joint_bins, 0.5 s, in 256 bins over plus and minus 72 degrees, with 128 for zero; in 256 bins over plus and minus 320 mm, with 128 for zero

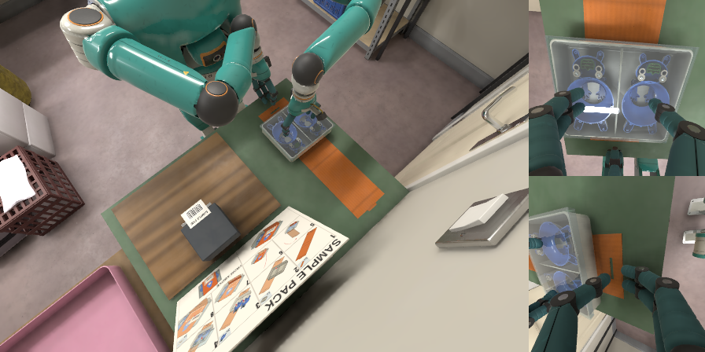R joints 113 9 -91 121 -119 98 138, 293 94 36, 45 0 -89, -89 1 -45, 15, tips 0 -18 146, 12 14 147, -12 14 147. L joints 92 52 -67 115 -98 92 -8, 434 96 60, 1 0 -100, 0 -100 0, 90, tips 0 54 146, 12 -53 147, -12 -54 146. Torso joints 413. Base. Camera 690 -235 759, -26 18 -95, 65 76 -4

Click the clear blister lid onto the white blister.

126 128 124 125 124 125 127 29 128 128 128 128 128 128 128 128 128 128 128 128 128 128 128 128 178 128 128 128 128 128 128 128 129 128 128 128 128 128
